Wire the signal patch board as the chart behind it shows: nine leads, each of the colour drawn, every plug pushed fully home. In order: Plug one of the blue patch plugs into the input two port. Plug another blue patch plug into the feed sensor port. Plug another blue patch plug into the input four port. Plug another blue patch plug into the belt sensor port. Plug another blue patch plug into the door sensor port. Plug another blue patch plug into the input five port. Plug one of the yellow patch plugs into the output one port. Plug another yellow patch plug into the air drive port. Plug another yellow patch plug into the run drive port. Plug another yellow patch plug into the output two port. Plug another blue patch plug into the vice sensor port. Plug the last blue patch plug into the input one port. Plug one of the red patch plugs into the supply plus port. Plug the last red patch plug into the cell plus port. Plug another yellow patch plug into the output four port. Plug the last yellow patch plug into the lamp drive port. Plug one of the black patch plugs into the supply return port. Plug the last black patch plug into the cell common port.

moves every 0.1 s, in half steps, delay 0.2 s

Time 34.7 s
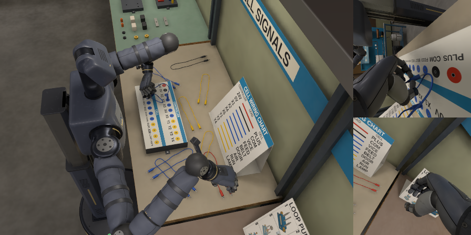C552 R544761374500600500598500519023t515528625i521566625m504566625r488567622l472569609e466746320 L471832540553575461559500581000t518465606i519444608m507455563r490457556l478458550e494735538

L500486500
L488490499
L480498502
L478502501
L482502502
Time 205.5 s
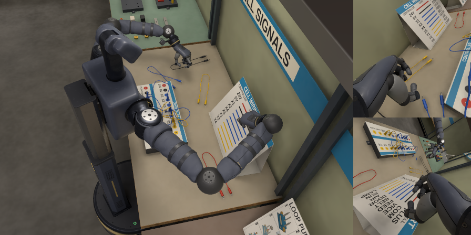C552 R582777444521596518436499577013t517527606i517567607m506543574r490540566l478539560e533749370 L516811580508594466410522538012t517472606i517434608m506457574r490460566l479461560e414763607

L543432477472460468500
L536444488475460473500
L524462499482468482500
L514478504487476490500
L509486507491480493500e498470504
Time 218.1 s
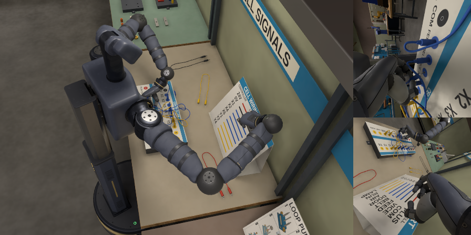C552 R582777444521596518436499577013t517527606i517567607m506543574r490540566l478539560e533750370 L467832517502571430600500504001t519465606i519444607m506454562r490457555l478458550e451753601

L497496512478500499500
L496496514486500498500
L498498516
L498500516
L498502516
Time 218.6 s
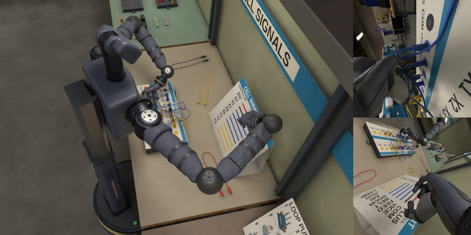C552 R582777444521596518436499577013t517527606i517567607m506543574r490540566l478539560e533750370 L467831520503559419600500504001t518465606i519444607m506454562r490457555l478458550e444757604

Lt501492497
L502504502t502491496i502509495
Lt502489495i502511494
L500504498t502488494i503512493
L500504500t502486492i503514491
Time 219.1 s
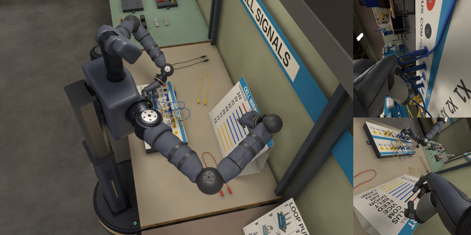C552 R581777444521596518436499577013t517527606i517567607m506543574r490540566l478539560e533750370 L466831522503559419600500504001t518465606i519444608m506454562r490457555l478458550e443757604

Lt502485492i503515490
hold
Li503515490
Lt503484491i503516489
L502506500502500502500t503480488i504519486
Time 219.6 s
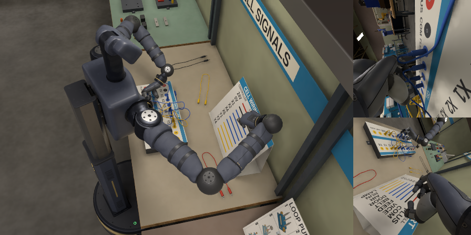C552 R581777444521596518436499577013t517527606i517567607m506543574r490540566l478539560e533750370 L466831522503559419600500504001t518465606i519444608m506454562r490457555l478458550e443757604

L502512500501500504500t504480487i505520485
L502516502501500504500t504479487i505521485
L502516502503500504500
L502518502503500506500
L504518502503500506500
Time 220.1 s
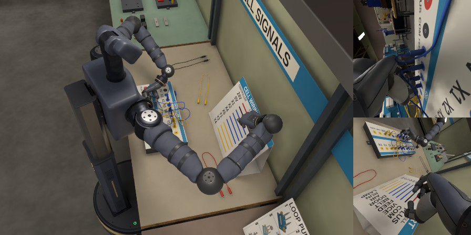C552 R581777444521596518436499577013t517527606i517567607m506543574r490540566l478539560e533750370 L467832522501560420600503503000t517464606i518444608m506454562r490457555l478458550e445758603

L501516504503500506500
L500516504503500506500
L501512504501500506500
L503512504501500504500t505479487
L501512504500500498500
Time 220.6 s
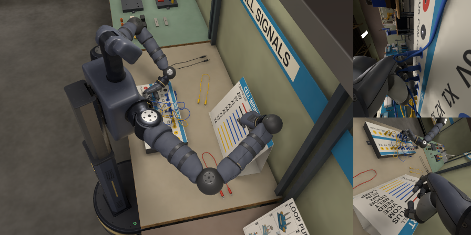C552 R582777444521596518436499577013t517527606i517567607m506543574r490540566l478539560e533750370 L467834523497562421600509503000t515464605i518443609m506454562r490457555l478458550e448759602

L501512506497498492500
L501514504495498489500
L504514502496500487500
L502514502497500494500
L500514500500500500500
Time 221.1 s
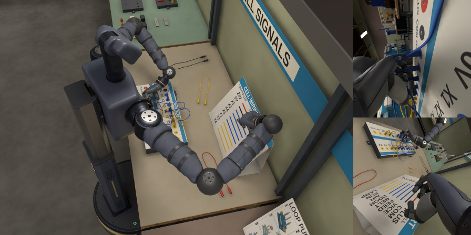C552 R581777444521596518436499577013t517527606i517567607m506543574r490540566l478539560e533750370 L467835523500561421600505503000t514464605i518443609m506454562r490457555l478458550e446759603

L500512500
L498508500e502500498
L498506500e502498498
hold
hold
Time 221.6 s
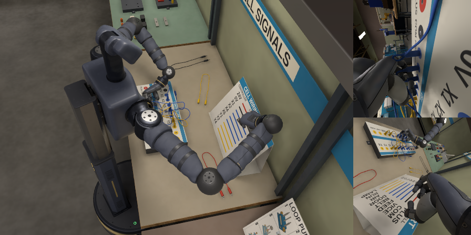C552 R582777444521596518436499577013t517527606i517567607m506543574r490540566l478539560e533749370 L467835523500561421600504503000t514464605i518443609m506454562r490457555l478458550e446758603

R485494522497504508500 L500504500
R470490549492510513500 L500502500500500500500t505484491i504517488m500501502r500501502l500501501
R457490573490512517500 Lt504495498i501504495m500502507r500501504l501501503
R447494588492512517500 L500498502t503506502i499493499m500502511r501503507l501503506
R440496597492512517500 L499478508t503509501i499490499r500501505l501502505
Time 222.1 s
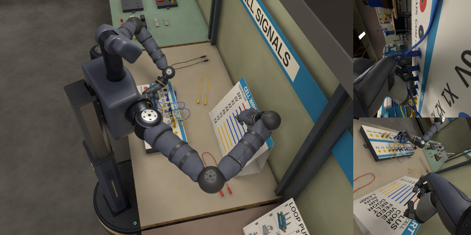C552 R577776451515598514440498580013t517527606i517567607m506543574r490540566l478539560e536749374 L467835523500561421600504503000t515464605i518443609m506455563r490458556l478458551e446758603

R435498603492512517500 L498452516498500500500t502510501i499490500
R433498605492512517500 L499426528t500505500i499496500m500499502r500500502l500500502
R431500604492510517500 L497410538498498500500r500500502
R431504604492510515500e540496571 L496404552501488504500t499499500m500500501r500500502l500500502e430444516
R433506605494512515500 L494404566507474509500r500500502e409440515
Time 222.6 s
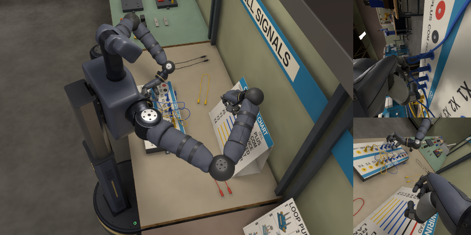C552 R560775478499600505450496586013t517527606i517567607m506543574r490540566l478539560e548750389 L467822528500561421600504504014t518474606i517433607m506456574r490459563l478461557e438749606

R433508603494512515500 L492410578510464513500l501500502e390454511
R433510603494510515500 L492420584512456516500e387472502
R433514603494510515500 L491432586512454518500
R435518603494512515500 L493442586512452518500e398508491
R435526601492512515500 L494454584514450518500
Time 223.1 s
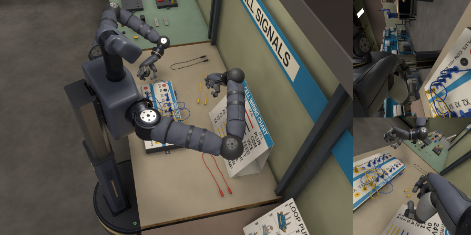C552 R541778506485599498459496591013t517527606i517567607m506543574r490540566l478539560e557750413 L466799548517568429593512534013t517473606i517433608m506457575r490459566l479461560e410739608

R437532599494510515500 L492462582514452518500
R438538595494510515500 L493466576514454516500
R443546588494510513500 L495470570514454516500
R450558582495510511500e487420585 L496472568512454516500
R454570581495510511500e481444588 L495474570514454516500
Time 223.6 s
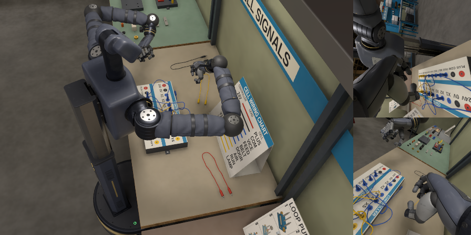C552 R522786534470595493468497595013t517527606i517567607m506543574r490540566l478539560e558748439 L464787571534580451566517573013t517473606i517433608m506457575r490459566l479461560e390742604

R457584573497510512500e479500586 L495476570514452516500
R462596564497510512500e478524578 L498476568514452516500
R472610551497508512500e475534571 L498478562514452516500
R479614538497506508500 L499480556514452516500
R485614524500506504500 L498484548514456516500
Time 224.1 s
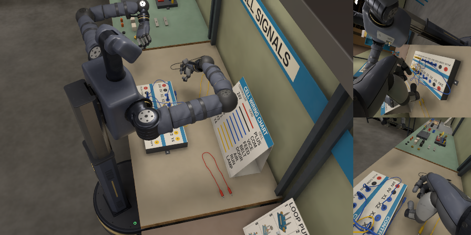C552 R509808554459590490476500597013t517527606i517567607m506543574r490540566l478539560e552745462 L463781591537590478525513596013t517473606i517433608m506457575r490459566l479461560e382745601

R492606515 L499486538512460514500
R497588508 L501490524511466511500
R500570502 L501494512509474509500
R500542500 L501498504505484505500
R500516498
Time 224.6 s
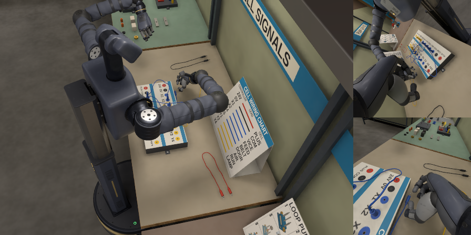C552 R506835559455589490479500598013t517527606i517567607m506543574r490540566l478539560e548763469 L463778603528596501487503599013t517473606i517433608m506457575r490459566l479461560e379746599

hold
hold
hold
hold
R489510505t500505500i500495500
R477522509
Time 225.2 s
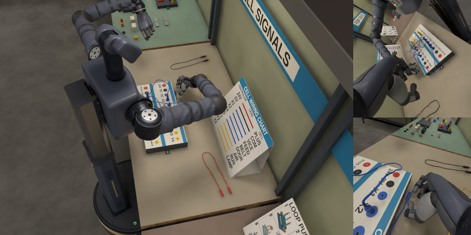C552 R506839559456589491479500598013t517527606i517567607m506543574r490540566l478539560e547764469 L463778603527596504482501598013t517473606i517433608m506457575r490459566l479461560e378747599

R473532509t500502500i500500501
R477536507t501504498i501496498m500500499r500500499l501500499
R485538504t500499500i500498500m500500501r501500500l501500500
R492534503t500501499i500496498m499500500r500500499
R496528500t501505498i501493497m500500497r500500497l500500498
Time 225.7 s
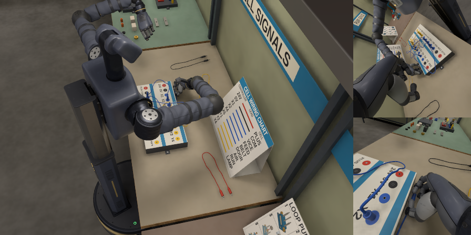C552 R501846561456589491479500598004t518533605i518562607m506543573r490540566l479539559e544769473 L463778603527596504482501598013t517473606i517433608m506457575r490459566l479461560e378747599

R498520498t501506498l501500497
R508512501i501496499m500500497r500500497
R518504504t500498502i500501502m500500497r500500497l501501497
R526502505t499496503i499504504m500500497l500500498
R530502506i499503503m500501499r500501499l499501499
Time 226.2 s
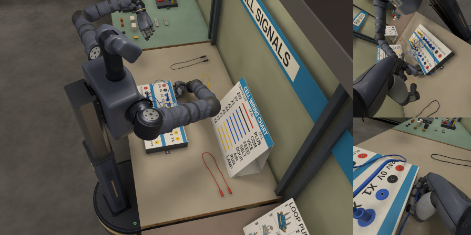C552 R501851561456589491479500598000t519537604i519555604m506543570r490540562l479539556e542773473 L463777603527596504482501598013t517473606i517433608m506457575r490459566l479461560e378746599

R528502505t499498501i499501501m500500502r500501502l500500502
R528502503m500500504r500500503
R528500505l500500502
R526502505r500500502l500500502
R526502505m500500502
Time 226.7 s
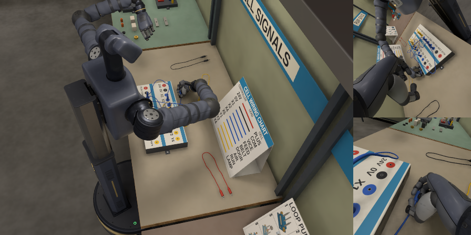C552 R508851563456589491479500598001t518534606i518558608m506543571r490540563l479539557e541775473 L463777603527596504482501598013t517473606i517433608m506457575r490459566l479461560e378747599

R526500505
R516492502
R504482500
R498476500
R494476499t500498500i500503500m500500502r500500502l500500501
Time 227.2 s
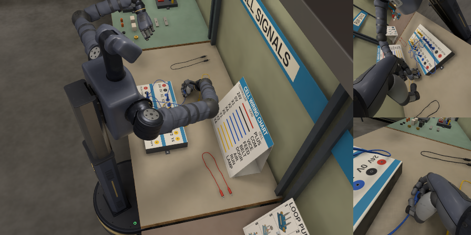C552 R514850564456589491479500598002t518534606i518558608m506543573r490541564l479539558e541775473 L463778603527596504482501598013t517473606i517433608m506457575r490459566l479461560e378747599

R496470500
R496462500
R494460497
R494462497
R496476500
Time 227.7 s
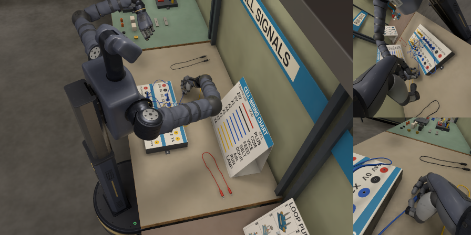C552 R513842564456589491479500598005t518532606i518561608m506543575r490541566l479539559e544768472 L463778603527596504482501598013t517473606i517433608m506457575r490459566l479461560e378747599

hold
hold
hold
R508472499t500495501i499505500 L504500497503512504500
R517440496 L509504491509524509500
R528416485i499504500 L520510482513532512500
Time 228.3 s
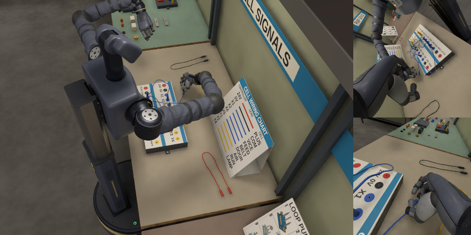C552 R512837564456589490479500598005t518532606i518561608m506543575r490541566l479539559e546764472 L463778603527596504483501599013t517473606i517433608m506457575r490459566l479461560e380746600

R536408472t500499500 L531514474514540514500e560460521
R546404453500502500500 L543518465514546516500e574448521
R554410436500504502500 L547522459516548516500e586448519
R558420421500506502500 L552526456516548516500e597458516
R559430413500506500500e526460400 L554528452516548516500e605464511
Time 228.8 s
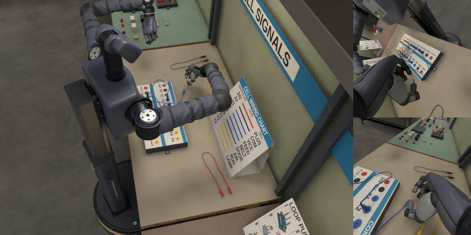C552 R521814556456589492481500598012t518527607i517566608m506543575r490541566l479539559e554748458 L471782597517598508520489597013t517473606i517433608m506457575r490459566l479461560e397734605

R558442404498508500500e519470396 L554530452516548516500e610466504
R559450400498508502500 L556532453516548516500
R559456398500508502500 L556534451516550516500
R559462394500508502500 L558536451516550514500
R560468392498508500500 L558538451516548514500
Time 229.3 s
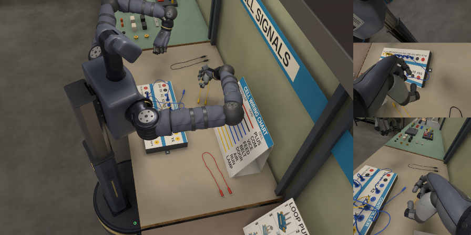C552 R537797531455589495488500599012t518527607i517566608m506543575r490541566l479539559e558740429 L485790585507598518563482575013t517473606i517433608m506457575r490459566l479461560e429726605

R560470392498508500500 L557540449516548516500
R558472392498508502500 L557544449516548516500
R558474390500510502500 L556550451516548514500e614512440
R558478390500510500500 L554558452516548514500e609520431
R560478390498508500500 L552566452516550514500
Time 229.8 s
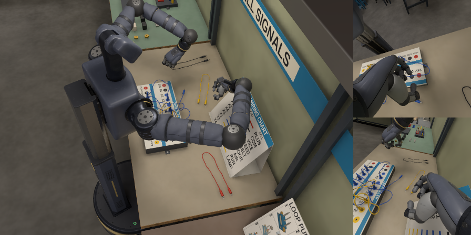C552 R553788502455589499497500600012t518527607i517566608m506543575r490541566l479539559e553739401 L501801571503595531592485536013t517473606i517433608m506457575r490459566l479461560e462727592

R560478390498508500500 L550580454516550514500
R558480390498510500500 L545594459516546514500
R558482390498510500500 L534598470513536512500
R558482390498510500500 L521594480509526507500
R553482398498510502500 L509580491504514502500
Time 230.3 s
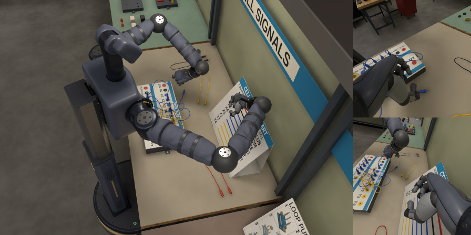C552 R569782471455589503507500600012t518527607i517566608m506543575r490541566l479539559e542741382 L515823559506590543600498490013t517473606i517433608m506457575r490459566l479461560e485742572

R547484409500510502500 L504562497
R539488428500510500500 L502534500
R529492447498510500500e486494486
R516494470498506500500 L498500502
hold
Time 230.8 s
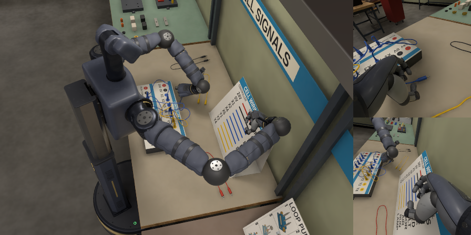C552 R581778447455589508517499599012t518527607i517566608m506543575r490541566l479539559e537742374 L517839557508589545598500482013t517473606i517433608m506457575r490459566l479461560e489752566

hold
L500500500
hold
hold
L497510512e495510507
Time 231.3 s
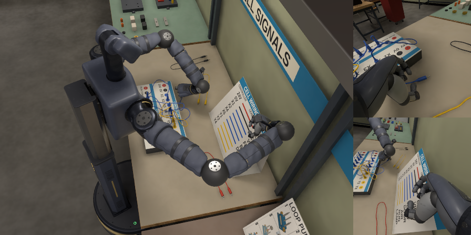C552 R583778445455589508519500598012t518527607i517566608m506543575r490541566l479539559e536742374 L517839558508589545598500482013t517473606i517433608m506457575r490459566l479461560e489752567

L493522525e488528519
L490532529e488530517
R500500502 L491538525e488528513
L494536517e493534505
L497532508e491538505
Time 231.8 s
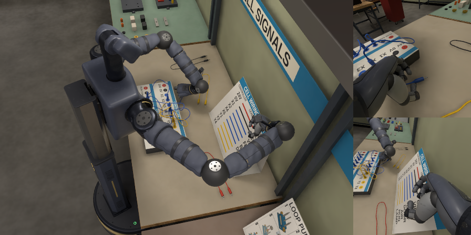C552 R583777445455589508519500598012t518527607i517566608m506543575r490541566l479539559e536742374 L516844562508589545598500482013t517473606i517433608m506457575r490459566l479461560e486757570

L498526502e494532501
L498520500
L500510500
hold
hold
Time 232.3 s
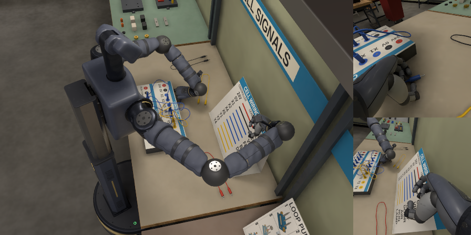C552 R583778445455589508519500598012t518527607i517566608m506543575r490541566l479539559e536742374 L515851564508589545598500482012t517472606i517433607m506457575r490459566l479461560e485764570

hold
Lt500496500i501505500
hold
hold
Li500504501
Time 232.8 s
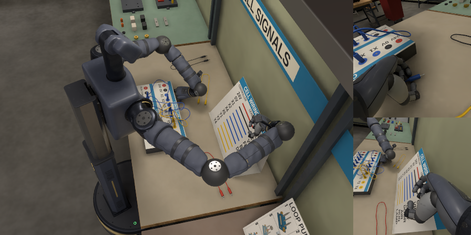C552 R583778444455589508519500598012t518527607i517566608m506543575r490541566l479539559e536742374 L515852564508589545598500482008t518470606i518437607m506457575r490459566l479461560e485764570

Lt499498501i500504501
Li500504501
Lt500497500i501505500
Lt500496500i501505500
Lt500498500i500501500
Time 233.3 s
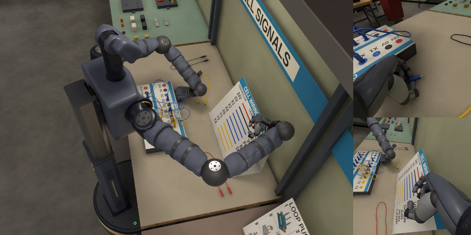C552 R583778444455589508519500598012t518527607i517566608m506543575r490541566l479539559e536742374 L515851564508589545598500482003t518467606i519442608m506457574r490459566l479461560e485764570

Lt500494497i501507496m500500498r500500499l500500499
Lt501486493i502513492m500500497r500500497l500500497
Lt502481489i504518488m500500497
Lm500500497r500500497l501500497
Lm500500497r500500497
Lm500500497l501499498
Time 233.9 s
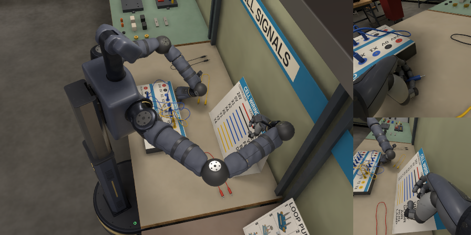C552 R583778444455589508519500598012t518527607i517566608m506543575r490541566l479539559e536742374 L515852564508589545598500482000t518465606i519444607m506457571r490459563l479461557e485764570

Lm500500497r500500497l500500498
hold
L500486500i504517489m500500497r500499497l500500498
L498458500
L498424500t501485492i503515491m500500497r500499498l500499498
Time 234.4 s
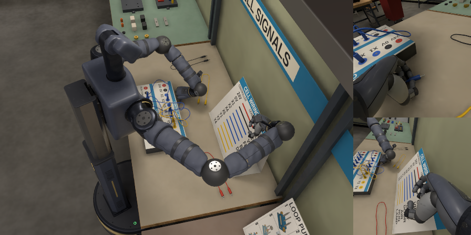C552 R583778445455589508519500598012t518527607i517566608m506543575r490541566l479539559e536742374 L515851564508589545598500482000t518465606i519444608m506456566r490459559l479461554e485763571

L494398497t501489495i502511494m500499497r500499498
L489382491492498501500
L481378488480494502500t502488493i502512492m500499499r499499499l500499499
L475390487466490500500t502486491i501514491r499499499e454416547
L470416484458486499500t502484490i502515490e446430548
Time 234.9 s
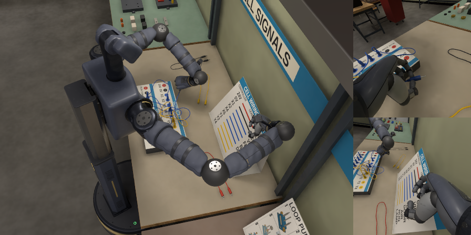C552 R583778444455589508519500598012t518527607i517566608m506543575r490541566l479539559e536742374 L513823562508592538599499483000t517465607i520444608m507455562r490458556l478459551e480745579

L466442482454484500500r500499500e442464549
L466464482452486500500
L468480482450486500500
L468492482450486500500
L466500482452486500500
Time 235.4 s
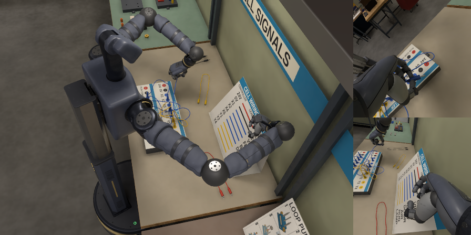C552 R583778445455589508519500598012t518527607i517566608m506543575r490541566l479539559e536742374 L504809555506600497600494498000t518465606i519444608m507455562r490457556l478459551e464737593

L466510482452486500500t502486492i503514491
L468520484452486500500t502485492i503515491
L468532484452486500500t502486492i503514491
L472548484454486500500t501491495i502510495l500499500
L475566487458488499500t501493496i502507496
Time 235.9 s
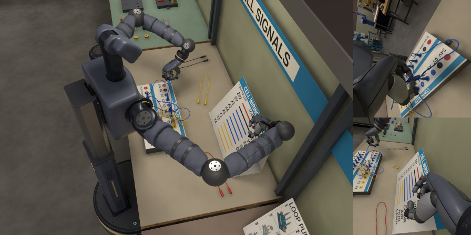C552 R583778445455589508519500598012t518527607i517566608m506543575r490541566l479539559e536742374 L495812549510588454599496514000t518465606i519444608m507455562r490457556l478459551e448748603

L481570492470490498500
L489560495486496500500
L497542496
L500526498500500500500
L500514500
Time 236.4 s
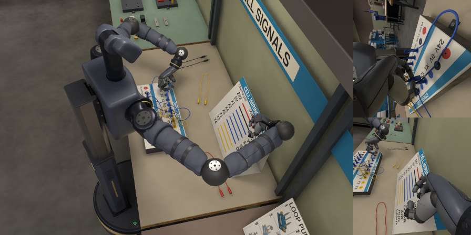C552 R583777445455589508519500598012t518527607i517566608m506543575r490541566l479539559e536742374 L491827546513576436598500521001t518465606i520444608m507455562r490457556l478458551e442761604

hold
L498502500
hold
L500500500
hold
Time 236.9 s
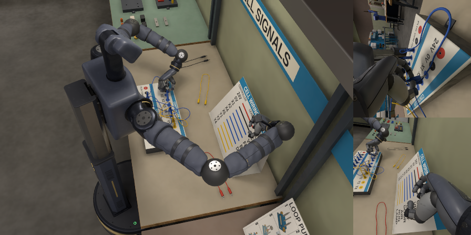C552 R583778445455589508519500598012t518527607i517566608m506543575r490541566l479539559e536742374 L491829546513576436598500521001t518465606i520444608m507455562r490457556l478458551e442762604

hold
L500486500
L498476500
L492482499
L485494494498500500500
L483500494
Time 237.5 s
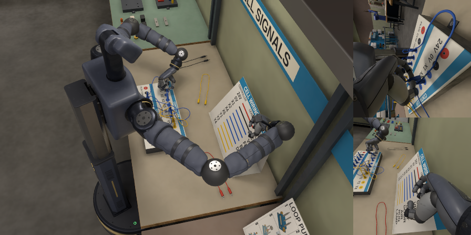C552 R583778445455589508519500598012t518527607i517566608m506543575r490541566l479539559e536742374 L490826546513576436598500521001t518465606i520444608m507455562r490457556l478458551e441760604

L483502494
L488506497
L496510500
L500512500
L500512500
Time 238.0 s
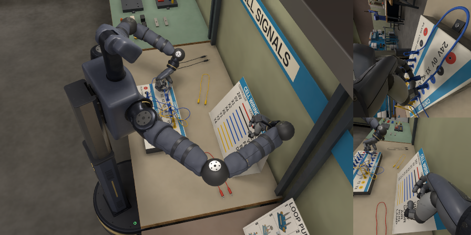C552 R583778445455589508519500598012t518527607i517566608m506543575r490541566l479539559e536742374 L487827545514576436598500521001t518465606i520444608m507455562r490457556l478458551e438761605

L500512500
L500512500
L500512500
L500510500
L506506501
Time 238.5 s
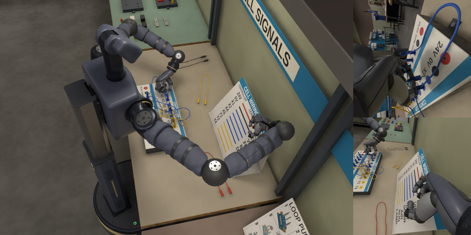C552 R583778445455589508519500598012t518527607i517566608m506543575r490541566l479539559e536742374 L487830545514575436598500521001t518465606i520444608m507455562r490457556l478458551e439762604

L512502503
L514500504
L516500504
L516500502
L516500502
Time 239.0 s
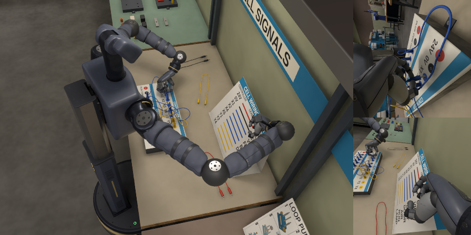C552 R583778445455589508519500598012t518527607i517566608m506543575r490541566l479539559e536742374 L490831545513575436598500521001t518465606i520444608m507455562r490457556l478458551e442763603

L516500504
L516500504
L514500504
L514498504
L508492503
